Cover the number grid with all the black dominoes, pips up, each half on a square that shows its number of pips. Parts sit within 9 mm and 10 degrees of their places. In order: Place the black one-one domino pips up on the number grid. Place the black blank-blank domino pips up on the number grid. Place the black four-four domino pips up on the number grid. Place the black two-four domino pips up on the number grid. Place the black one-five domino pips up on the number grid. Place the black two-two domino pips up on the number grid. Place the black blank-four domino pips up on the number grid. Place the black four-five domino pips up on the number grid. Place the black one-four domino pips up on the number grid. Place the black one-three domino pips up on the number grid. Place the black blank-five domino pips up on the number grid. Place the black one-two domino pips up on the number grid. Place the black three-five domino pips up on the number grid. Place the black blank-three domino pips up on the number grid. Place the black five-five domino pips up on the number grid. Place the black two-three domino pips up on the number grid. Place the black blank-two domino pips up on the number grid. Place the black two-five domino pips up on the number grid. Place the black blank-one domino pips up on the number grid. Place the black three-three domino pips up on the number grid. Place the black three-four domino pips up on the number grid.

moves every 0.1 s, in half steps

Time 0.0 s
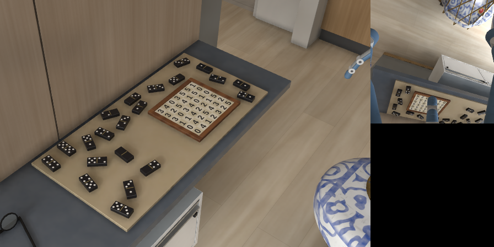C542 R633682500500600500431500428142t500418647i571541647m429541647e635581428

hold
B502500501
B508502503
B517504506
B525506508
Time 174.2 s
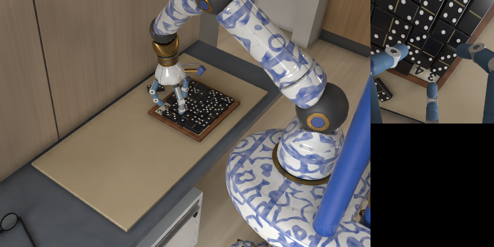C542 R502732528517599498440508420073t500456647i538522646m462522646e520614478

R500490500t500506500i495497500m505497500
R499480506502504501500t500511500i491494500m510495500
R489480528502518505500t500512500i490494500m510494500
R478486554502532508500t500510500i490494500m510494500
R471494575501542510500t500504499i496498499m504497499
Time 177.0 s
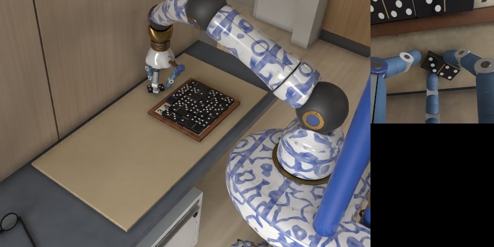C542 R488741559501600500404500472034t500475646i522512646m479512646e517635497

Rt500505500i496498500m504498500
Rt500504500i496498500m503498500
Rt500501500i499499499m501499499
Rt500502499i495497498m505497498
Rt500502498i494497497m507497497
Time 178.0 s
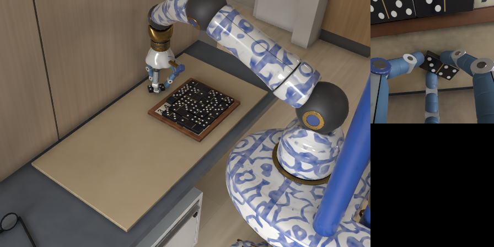C542 R488741559501600500404500472027t500479646i519510646m481509647e517635497

R501466498
R499456493501516503500
R501460482503542504500
R501474473505564503500
R500486466507580504500e479480443
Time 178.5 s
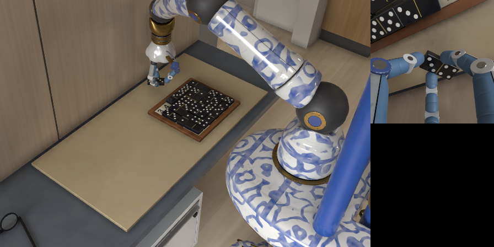C542 R489732555499600503400498508027t500479646i519510646m481509647e517627491

R500496462508588502500
R500498462509592500500
R500498462509592500500
R500500462510592499500e467516434
R500500462509592496500e465528435
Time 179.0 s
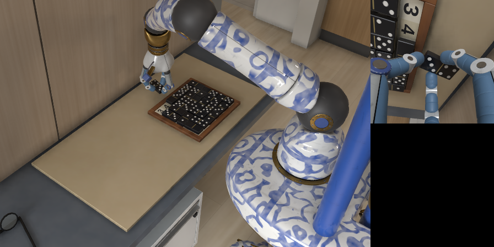C542 R489732545505599511441494580027t500479646i519510646m481509647e509627474

R498500462507592495500e468536442
R499502463506592494500e471542452
R499502463505592491500
R499502463505592491500
R501504464503590490500
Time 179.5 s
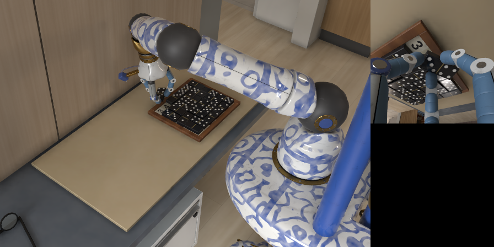C542 R489732535520598506521490597027t500479646i519510646m481509647e502637462

R501504469502580492500
R501504478500560496500
R500502487499536497500e495518502
R500500496499516497500
hold
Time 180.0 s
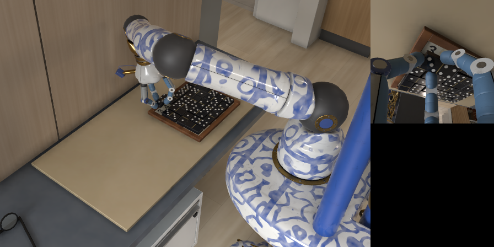C542 R489733530525597497557488582027t500479646i519510646m481509647e500643461

hold
hold
R502510501504500502500
R504520500505500503500
R505520498504500502500
R503516499502500501500
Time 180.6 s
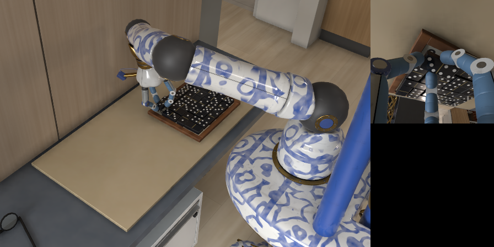C542 R490736530524597499557486581027t500479646i519510646m481509647e500644460

R503510499
R505506498
Rt500502500i493498497m508498497
hold
R500500500
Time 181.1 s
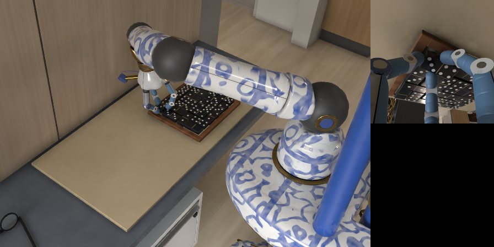C542 R491738530524597500557486581027t500479646i519510646m481510647e500644460

Rt500502499
Ri495498498m506498498
Rt500501499i498499499m502499499
R500502500t500499500i501500500m499500500
Rt500498500i501501500m499501500
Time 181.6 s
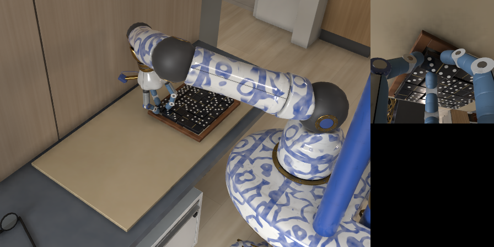C542 R491738530524597500557486581028t500478646i520510646m481510647e500645460

Rt500498500i501501500m498501500
R502498501t500497500i502502500m498502500
R500486500t500494500i505503500m494504500
R499430497i504503500m495504500
R495376493501496503500e521432475
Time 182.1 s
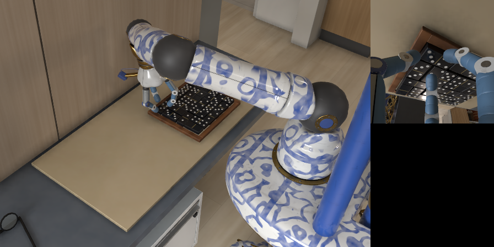C542 R491732530524597500557486581039t500472646i524513647m476513647e501641459

R478380470500488509500e525426459
R454416446499478515500i500501500m500501500e526434448
R435464426496468520500e523450444
R428502418494464524500e520466451
R440518431495470522500e514480466
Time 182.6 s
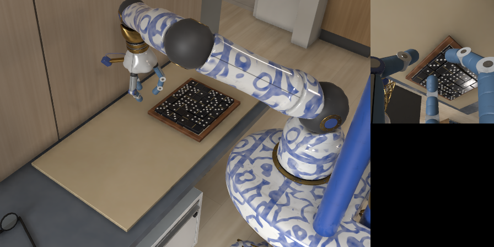C542 R477715515508600501539496592042t500471646i525514647m475515647e507625446

R459520450496480516500
R479512475496490507500
R492502493498496504500
R498500499
hold
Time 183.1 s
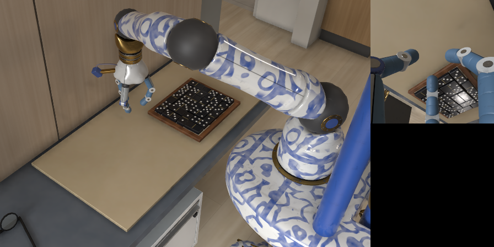C542 R471718508501600500529500596042t500471646i525514647m475515647e508624443

hold
hold
hold
hold
hold
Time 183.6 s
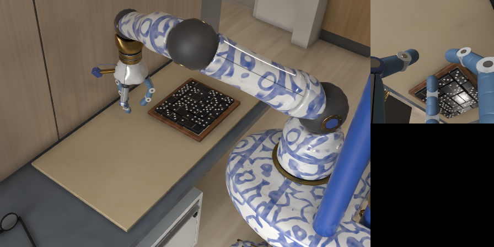C542 R471718508500600500530500596042t500471646i525514647m475515647e508624443

hold
hold
hold
hold
hold
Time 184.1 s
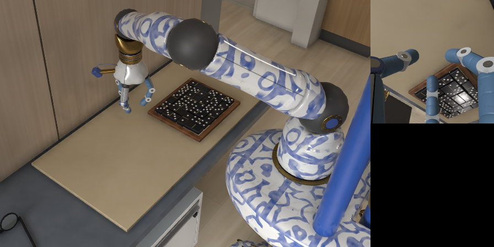C542 R471718508500600500530500596042t500471646i525514647m475515647e508624443

done
